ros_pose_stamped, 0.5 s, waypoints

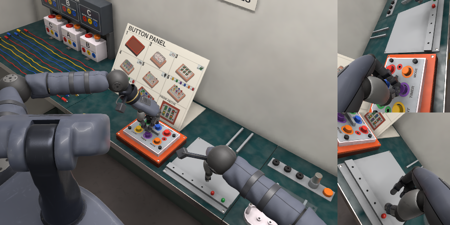R 478 -134 940, 1 1 -100, 94 33 1, 10, tips 15 29 124, 15 64 126, 7 43 74, -10 40 66, -22 39 60. L 546 134 931, 0 0 -100, -53 85 0, 0, tips 13 -39 123, 19 -49 125, 6 -43 68, -10 -41 61, -21 -40 55. Camera -136 -293 1724, 67 34 -66, 51 -86 6
right_pose: {position: {x: 0.4784, y: -0.1337, z: 0.9397}, orientation: {x: 0.578, y: 0.816, z: 0.007, w: 0.001}}
right_gripper: {position: 0.0100}
right_thumb: {thumb_x: 0.0147, thumb_y: 0.0288, thumb_z: 0.1245}
right_index: {index_x: 0.0149, index_y: 0.0643, index_z: 0.1259}
right_middle: {middle_x: 0.0066, middle_y: 0.0433, middle_z: 0.0737}
right_ring: {ring_x: -0.0099, ring_y: 0.0403, ring_z: 0.0663}
right_little: {little_x: -0.0216, little_y: 0.0394, little_z: 0.0598}
left_pose: {position: {x: 0.5464, y: 0.1343, z: 0.9310}, orientation: {x: -0.273, y: 0.962, z: 0.000, w: 0.000}}
left_gripper: {position: 0.0000}
left_thumb: {thumb_x: 0.0131, thumb_y: -0.0389, thumb_z: 0.1232}
left_index: {index_x: 0.0191, index_y: -0.0492, index_z: 0.1250}
left_middle: {middle_x: 0.0062, middle_y: -0.0434, middle_z: 0.0682}
left_ring: {ring_x: -0.0098, ring_y: -0.0414, ring_z: 0.0610}
left_little: {little_x: -0.0214, little_y: -0.0399, little_z: 0.0551}

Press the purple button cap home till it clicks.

right_pose: {position: {x: 0.4600, y: -0.2074, z: 0.9050}, orientation: {x: 0.658, y: 0.753, z: 0.001, w: 0.000}}
right_gripper: {position: 0.0103}
right_thumb: {thumb_x: 0.0146, thumb_y: 0.0289, thumb_z: 0.1244}
right_index: {index_x: 0.0145, index_y: 0.0645, index_z: 0.1260}
right_middle: {middle_x: 0.0065, middle_y: 0.0435, middle_z: 0.0736}
right_ring: {ring_x: -0.0100, ring_y: 0.0403, ring_z: 0.0664}
right_little: {little_x: -0.0211, little_y: 0.0395, little_z: 0.0595}
left_pose: {position: {x: 0.5466, y: 0.1347, z: 0.9309}, orientation: {x: -0.273, y: 0.962, z: -0.001, w: 0.000}}
left_thumb: {thumb_x: 0.0140, thumb_y: -0.0426, thumb_z: 0.1224}
left_index: {index_x: 0.0194, index_y: -0.0512, index_z: 0.1250}
left_middle: {middle_x: 0.0061, middle_y: -0.0434, middle_z: 0.0681}
left_ring: {ring_x: -0.0099, ring_y: -0.0416, ring_z: 0.0610}
left_little: {little_x: -0.0206, little_y: -0.0399, little_z: 0.0555}
